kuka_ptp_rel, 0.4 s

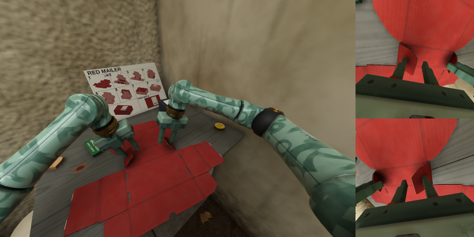R joints 96 40 -69 94 126 -106 87, 589 -151 48, 2 33 -95, -1 -95 -33, 40. L joints 88 10 -55 81 116 -123 105, 590 -11 49, -1 -32 -95, 0 -95 32, 40. Torso joints 152. Base. Head -26 34. Camera 238 -39 400, 75 -36 -56, -43 -90 0

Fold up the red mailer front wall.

R: PTP_REL {A1 9.80, A2 1.30, A3 -5.06, A4 1.52, A5 8.61, A6 -9.93, A7 7.64}
R: GRIP(45.0)
L: PTP_REL {A1 10.58, A2 2.83, A3 -7.09, A4 1.23, A5 13.61, A6 -7.19, A7 8.97}
L: GRIP(45.0)
